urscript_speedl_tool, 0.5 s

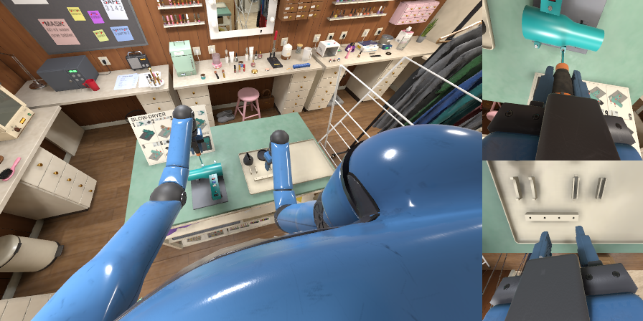R 163 738 457, 0 100 0, 91 0 42, 42. L -221 640 491, 0 100 0, -96 0 -28, 30. Base. Camera 860, 0 83 56, 100 0 0

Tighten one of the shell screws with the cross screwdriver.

speedl(in_tool([0.000, 0.000, 0.000, 0.00, 0.00, 0.00]), a=5) # right
rq_move(140) # right
speedl(in_tool([-0.002, -0.003, -0.011, 0.00, 0.00, -0.48]), a=5) # left
rq_move(254) # left
set_base([0.000, 0.000, 0.000])
